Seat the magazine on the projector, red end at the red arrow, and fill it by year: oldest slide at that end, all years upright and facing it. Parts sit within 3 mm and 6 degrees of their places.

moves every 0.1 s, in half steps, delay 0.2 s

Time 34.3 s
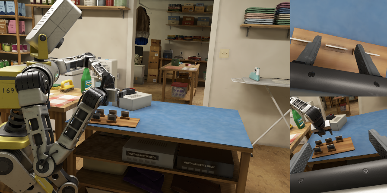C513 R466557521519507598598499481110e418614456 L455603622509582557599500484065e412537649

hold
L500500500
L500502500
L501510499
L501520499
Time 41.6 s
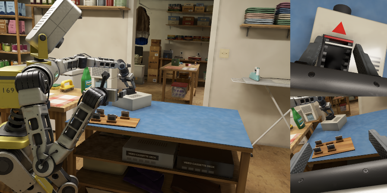C513 R466557521519507598598499481110e417613456 L479590717535582545579500439060e397540656

L500468500
L500472500e497486497
L500482500e497488497
L500492500e499494499
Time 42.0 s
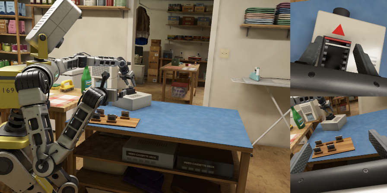C513 R466557521519507598598499481110e417614456 L479585717535582545579500439060e397538656

hold
hold
hold
hold
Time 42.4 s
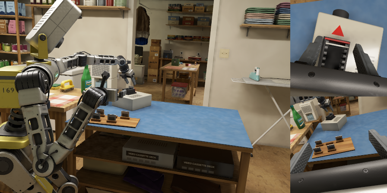C513 R466557521519507598598499481110e417613456 L479584717535582545579500439060e397537656

hold
hold
hold
hold
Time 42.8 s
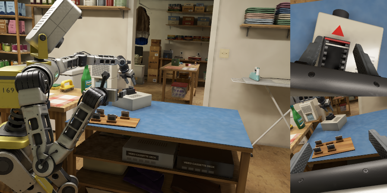C513 R466557521519507598598499481110e417613456 L479584717535582545579500439060e397537656

R500494500 L500494500
R500482500e501484501 L500482500e499482501
R500468500e499468501 L500468500e499466501
R500456500e500458500 L500456500e499456501
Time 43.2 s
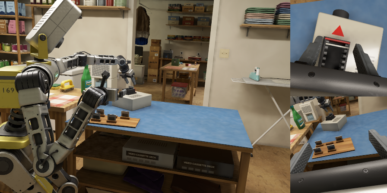C513 R466556521519507598598499481110e418612456 L479582717535582545579500439060e397536656

R500448500e508454497 L500448500e500454500
R500448500e508454497 L500448500e500454500
R500454500e504456499 L500452500e500456500
R500460500e499460501 L500460500e499458501
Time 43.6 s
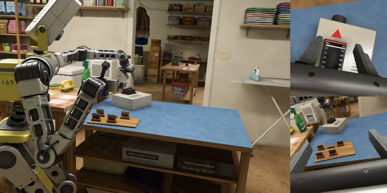C513 R466545521519507598598499481110e419602456 L479571716535582545579500439060e397526656

R500460500e499460501 L500460500e500458500
R500460500e500460500 L500460500e499458501
R500462500e497460500 L500460500e499460501
R500460500e497460500 L500462500e499460501
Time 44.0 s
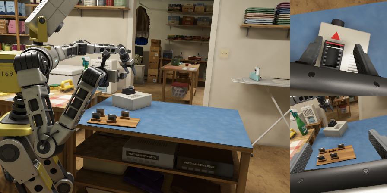C513 R466536521519507598598499481110e419593456 L478562717535582545579500439060e397516656

R500464500e493462501 L500466500e499460501
R500478500e486470503 L500478500e499468501
R500492500 L500492500
hold
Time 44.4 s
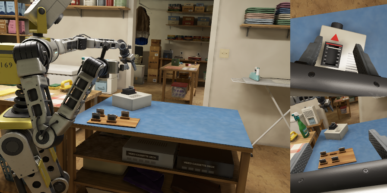C513 R466529521519507598598499481110e418585456 L479555716535582545579500439060e397508656

hold
hold
hold
L494504486500498500500
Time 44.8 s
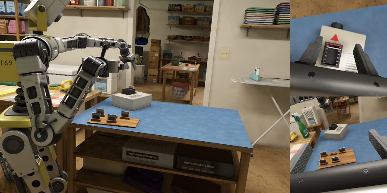C513 R466529521519507598598499481110e418585456 L478555717535582545579500439060e397508656

L489510469500496500500
L480518449500494500500
L476524433500492500500
L470530419500490500500
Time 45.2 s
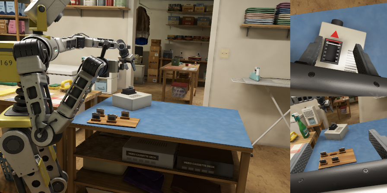C513 R466529521519507598598499481110e418585456 L476557710533582546581500441060e391508658

L468532414500490500500
L466534409497488500500
L466534409497488500500
L466536409499488501500
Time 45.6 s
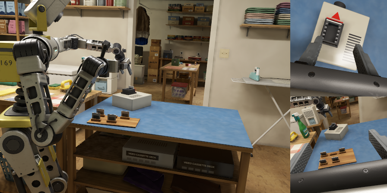C513 R466529521519507598598499481110e418585456 L469564692530582549585500448060e381511660

L466536407499490501500
L466534407499490501500e494500500
L466534409500488500500e506498500
L468534411500488500500e516498499
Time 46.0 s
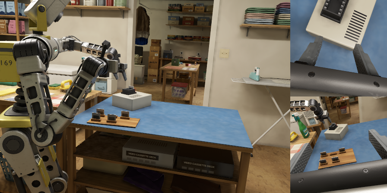C513 R466528521519507598598499481110e418585456 L461571672526582551589500455060e377513660

L466536409499488501500
L468534408499488501500
L468534408499488501503
L466534409499488501500
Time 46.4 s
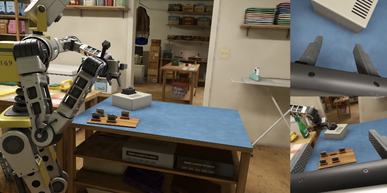C513 R466529521519507598598499481110e418585456 L453579653521582553593500463060e383513660

L466534409500488500500
L466534409499488499500
L466532409497488500500
L466534409499488501500e586518468
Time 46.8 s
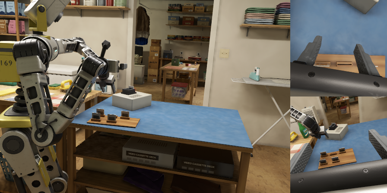C513 R466529521519507598598499481110e418585456 L445586633517582555596500471063e396515657

L466536409499488501500
L469538412500490500500
L470540419500490500500
L476540436500492500500
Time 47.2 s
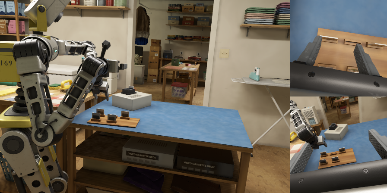C513 R466529521519507598598499481110e418585456 L438594614512582556598500479063e414521648

L482538453497494500500
R500500500 L490532473497496500500
L496526487
L499514496
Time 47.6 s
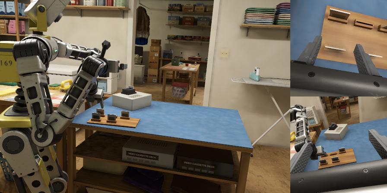C513 R466529521519507598598499481110e418585456 L433602603509583556599500484063e423530639

hold
hold
L501510501
L501522501
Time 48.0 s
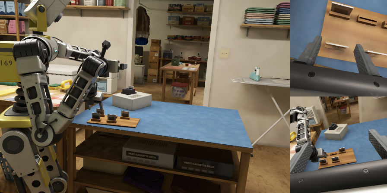C513 R466529521519507598598499481110e418585456 L433603603509583555599500484063e423531639

L501530501
L500532500
L500526500
L500518500
